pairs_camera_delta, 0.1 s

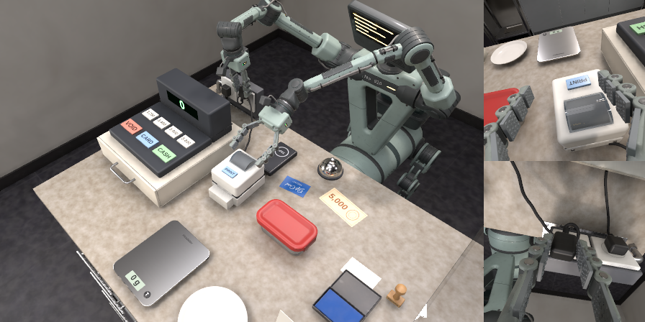R 0 -251 1374, 16 58 80, -69 -51 51, 36. L 13 -20 1145, -63 77 -10, -70 -51 51, 94. Camera 968, -3 -69 -72

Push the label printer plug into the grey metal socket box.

R: position x=+1 y=+5 z=+3 rotation rx=-1.4 ry=-1.2 rz=+0.5 grip=-2 | L: position x=+0 y=+0 z=+0
